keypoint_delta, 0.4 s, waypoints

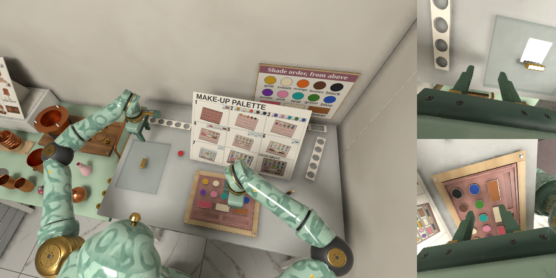R 54 850 264, 0 100 0, -20 0 -98, 50. L -318 864 557, 0 100 0, -24 0 -97, 50. Base. Camera 935, -4 86 52, 100 5 0

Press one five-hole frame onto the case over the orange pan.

R501501500500499499500499499 L501500500499500501499500501 B521491500
